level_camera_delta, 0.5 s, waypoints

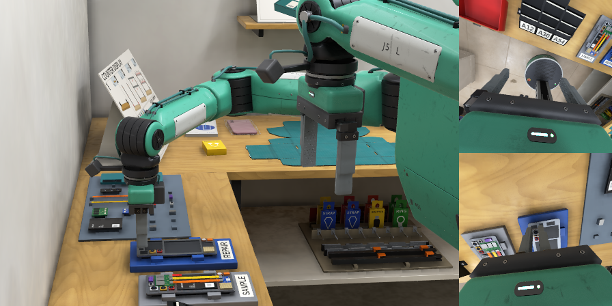R -163 595 1379, 0 100 1, -11 -1 99, 13. L 133 317 973, 0 100 0, -28 0 96, 110. Camera 649, 0 29 96, 100 -1 0

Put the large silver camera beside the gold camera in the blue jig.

R500510497499500500497 L500500501500500500500
